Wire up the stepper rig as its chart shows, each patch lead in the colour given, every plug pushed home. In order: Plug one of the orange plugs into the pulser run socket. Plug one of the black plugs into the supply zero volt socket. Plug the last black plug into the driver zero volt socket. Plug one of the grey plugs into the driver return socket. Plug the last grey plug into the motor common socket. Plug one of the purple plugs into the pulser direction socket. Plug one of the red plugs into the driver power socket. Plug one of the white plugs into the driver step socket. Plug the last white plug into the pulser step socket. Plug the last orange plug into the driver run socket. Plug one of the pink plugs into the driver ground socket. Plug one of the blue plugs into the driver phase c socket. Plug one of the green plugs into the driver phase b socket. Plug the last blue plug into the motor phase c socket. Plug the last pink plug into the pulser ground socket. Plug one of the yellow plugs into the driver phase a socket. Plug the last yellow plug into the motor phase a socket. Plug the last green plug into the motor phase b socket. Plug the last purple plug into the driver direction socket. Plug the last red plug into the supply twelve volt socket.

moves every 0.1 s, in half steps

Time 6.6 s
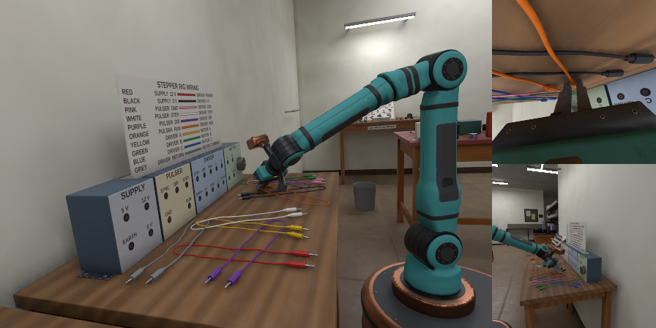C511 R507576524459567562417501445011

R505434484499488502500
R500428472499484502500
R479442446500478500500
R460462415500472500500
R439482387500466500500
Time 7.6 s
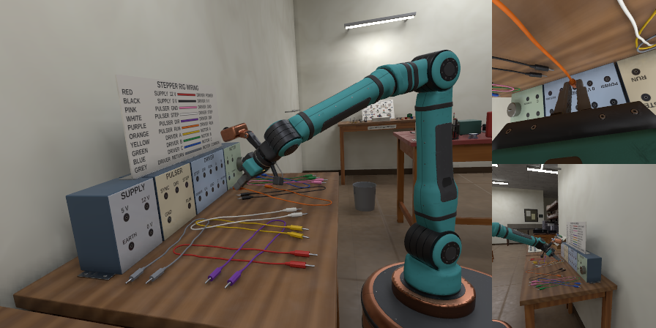C511 R487564481436567539448501414011

R426500355497462501500
R424502366497464501500
R419508398499470502500
R416514438499478502500
R424518478
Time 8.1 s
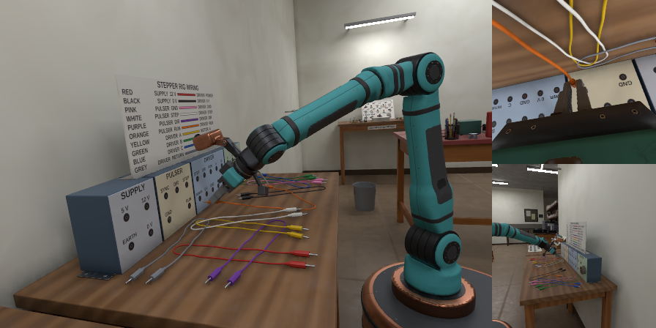C511 R469566458430567524469501405011

R439518501499494502500
R463512511
hold
R497500505499500502500
hold
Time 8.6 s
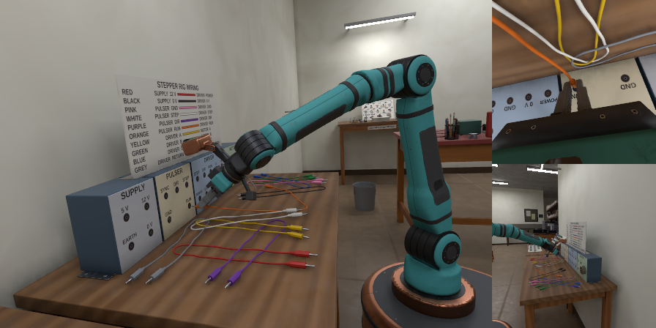C511 R462569459429566522471500404011

hold
hold
hold
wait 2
R499494502
R495492504500502500500
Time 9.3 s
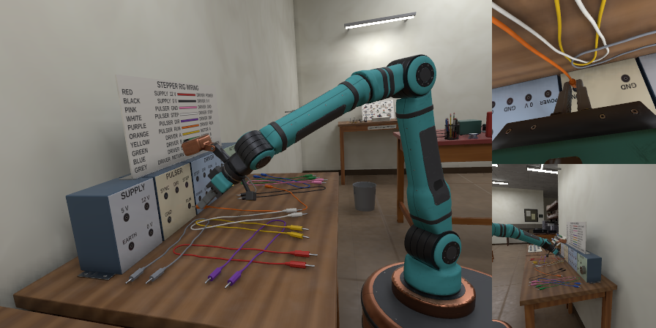C511 R462569459429566522471500404011

R491494507
R490496506
R487496506
R488494504
R490496506
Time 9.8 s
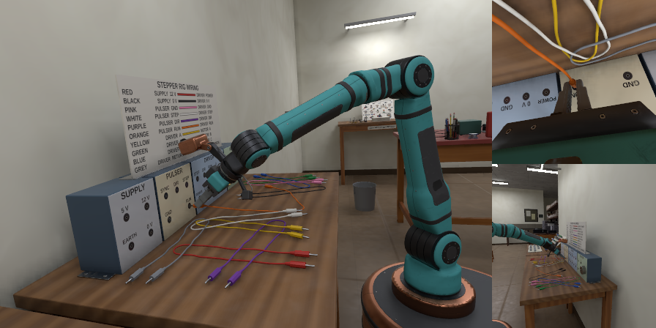C511 R459568460429567522470500405011

hold
hold
hold
R494498506
R486498508
R480498509
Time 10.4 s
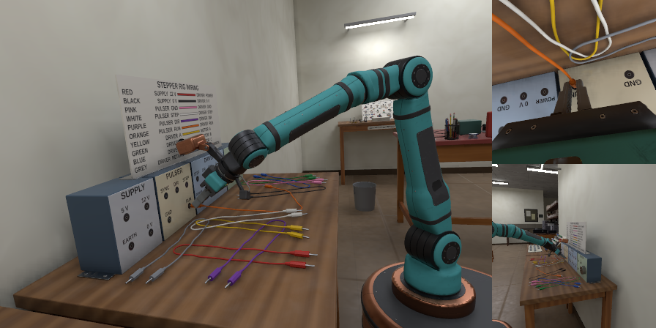C511 R458568460429567522470500405011

R478498510
hold
hold
R495496504
R500496504
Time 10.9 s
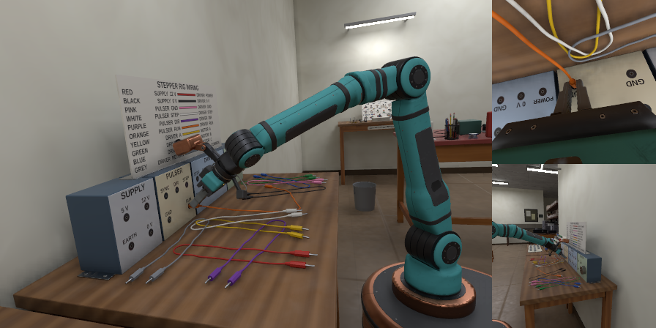C511 R456568461430568522470500405011

R501496503
hold
hold
R502496504
R503496502501500503515
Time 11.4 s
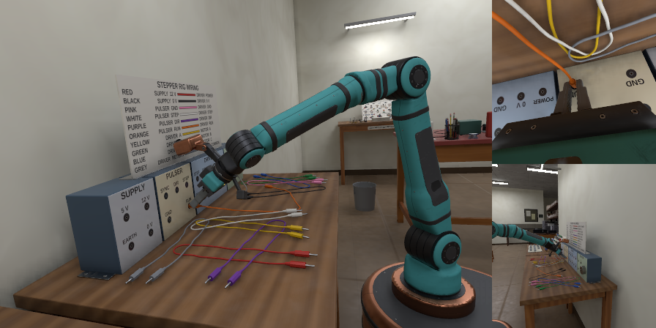C511 R456568461429567522470500405012

R503496502501500503511
hold
hold
R507496500
R522486494
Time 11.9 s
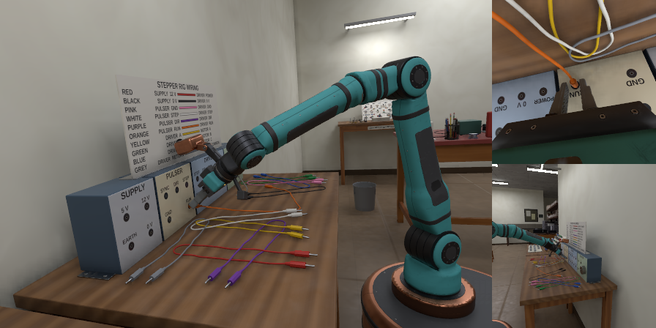C511 R457568461429566522470500405022

R543476491
R566466502499496497500
R582466523498490492500
R589480565496482484500
R592496599494474475500
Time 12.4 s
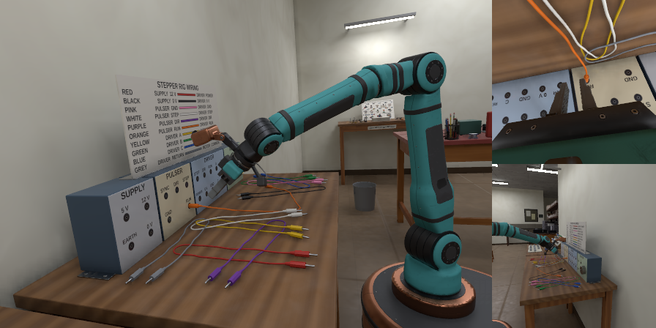C511 R472563467431571516477500403022

R593506621494470471500
R593504625495468469500
R592502623497468470500
R587502615499470471500
R571500596500476477500
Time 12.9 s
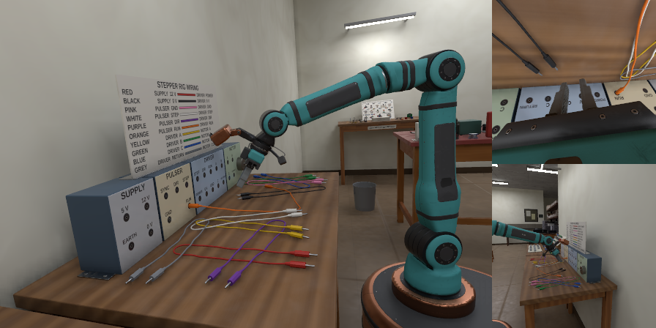C511 R491565494447585499501500400022

R552498573501482482500
R530496544500490488500
R515496521501494494500
hold
hold
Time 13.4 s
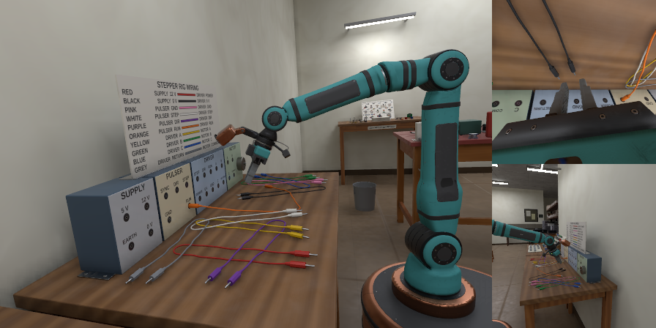C511 R496565502453588496508500400022

hold
R498514499499498513500
R494530499498496527500
R488548500495492544500
R486552501495492551500
R491552504495494544500
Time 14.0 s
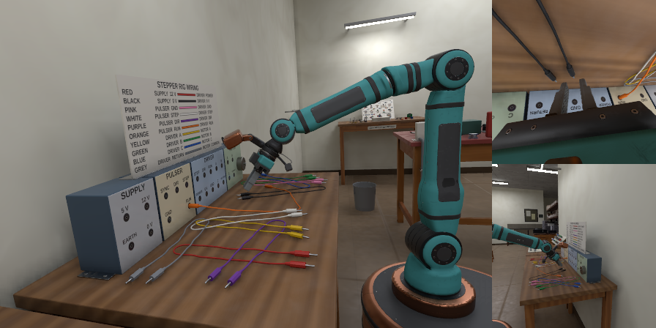C511 R494572501436576492512500401022

R497542505499498530500
R502526504
R503512499500500504478
hold
hold
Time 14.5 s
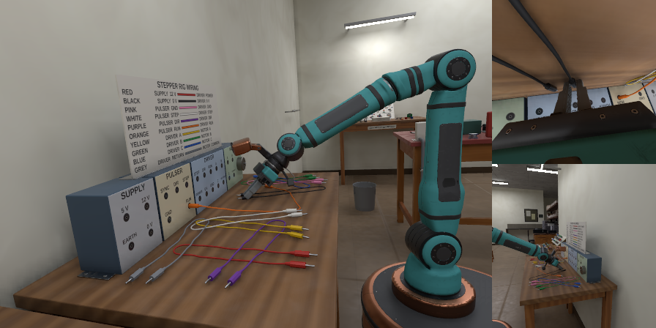C511 R494578502427567490513500401011

hold
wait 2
R506478501500502500500
R511456502500504500500
R512432496499508502500
R506426482500510500500
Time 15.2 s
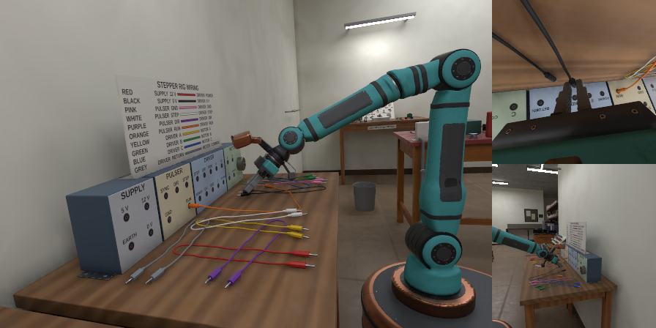C511 R495570501426567492510500401011

R489434452500512500500
R474450419502514501500
R459468389502514501500
R448476373499516502500
R446480365499516502500
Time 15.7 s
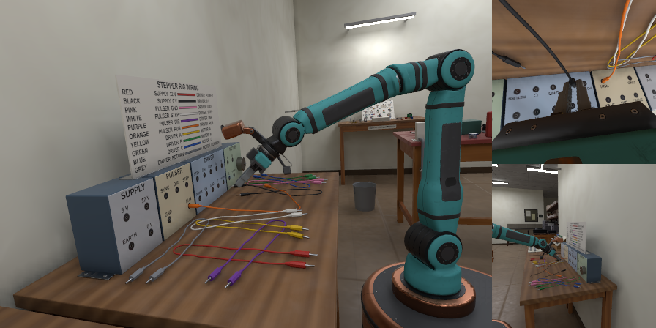C511 R487561481426567501499501400011

R445482362498516499500
R446484361500516500500
R446490361500516500500
R444498359499516502500
R444504359499516502500
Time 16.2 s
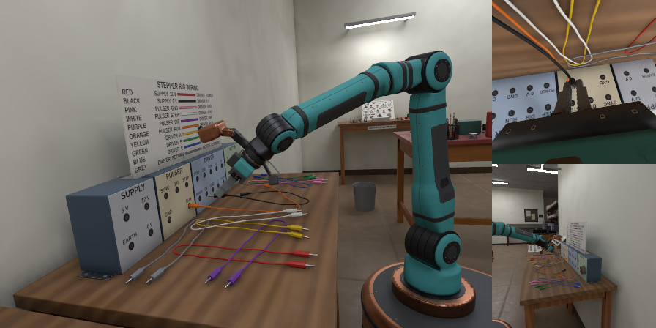C511 R475560449427568511486501401011

R445512358499516502500
R444518355500516500500
R446520361500516500500
R445520369498516499500
R441524400497512501500
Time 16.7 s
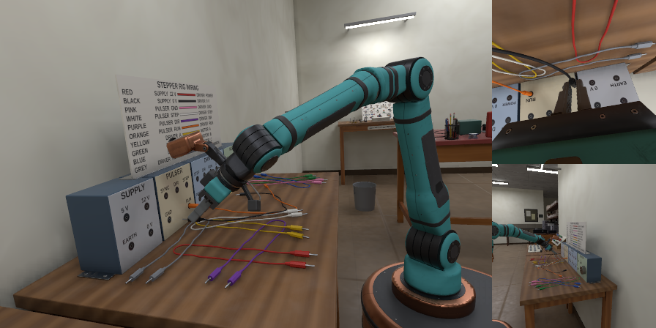C511 R462564418430568520473500404011

R431528433499508502500
R430526472499504502500
R438520498
R463508508
R483502506
